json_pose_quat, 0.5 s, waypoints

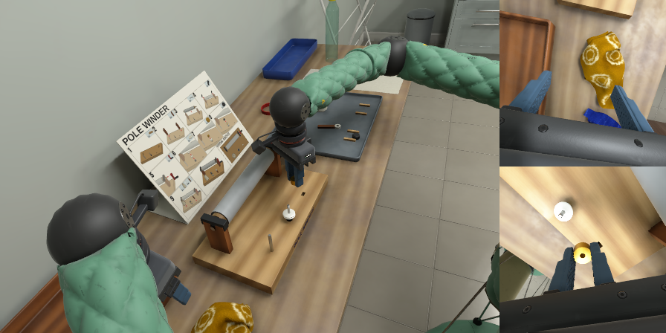R 611 197 136, -1 0 -100, 97 -25 -1, 21. L 546 622 257, 18 -22 -96, -96 -26 -12, 82. Base. Camera 182 702 732, 59 -50 -63, -72 -68 -13
{"right": {"position": [0.611, 0.197, 0.136], "rotation": [0.001, -0.790, -0.614, 0.004], "gripper": 0.021}, "left": {"position": [0.546, 0.622, 0.257], "rotation": [0.032, 0.782, -0.607, 0.140], "gripper": 0.082}, "base": [0.000, 0.000, 0.000]}

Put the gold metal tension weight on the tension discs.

{"right": {"position": [0.600, 0.245, 0.113], "rotation": [-0.001, -0.790, -0.614, 0.001], "gripper": 0.000}, "left": {"rotation": [0.034, 0.783, -0.605, 0.140]}}
